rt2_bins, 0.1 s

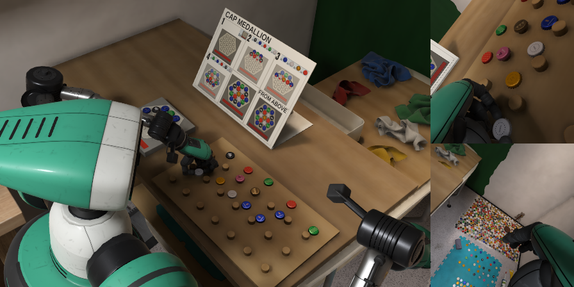R 409 -422 1225, 0 0 -100, 100 0 0, 96, tips 15 -12 123, 21 106 124, 4 106 125, -13 107 122, -28 104 102. L 434 209 865, -2 1 -100, -91 41 3, 13, tips 18 -27 106, 17 -65 107, 6 -43 71, -10 -40 63, -21 -39 57. Base. Camera -70 -586 1914, 41 58 -70, 82 -57 0

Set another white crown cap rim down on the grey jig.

0 128 128 128 128 128 128 0 128 128 128 128 128 128 128 128 128 128 128 128 128 128 128 128 128 130 128 128 128 255 128 128 128 128 128 128 128 128 127 128 128 127 128 127 127 128 128 128
